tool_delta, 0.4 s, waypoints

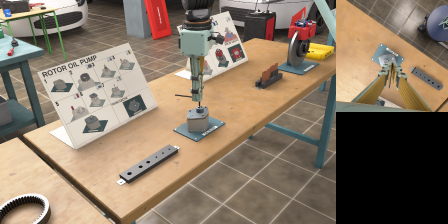R 75 492 1035, -2 100 1, -35 1 -94, 4. Base. Camera 644, -3 47 88, 100 6 0

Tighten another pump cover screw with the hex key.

R506503521499501492496 B500500500
